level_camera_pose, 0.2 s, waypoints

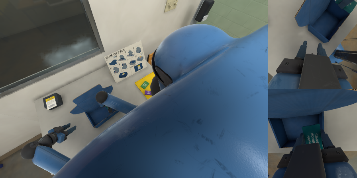R -225 767 279, -14 97 20, 73 -4 69, 56. L -438 731 86, 22 80 56, 93 -1 -36, 39. Base. Head -49 62. Camera 922, 0 88 47, 100 0 0
R444692320486597520573496569056 L390683272522580556593499464039 B500500500 E500500

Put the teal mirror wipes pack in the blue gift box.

R434693312486597520575497567046 E501500
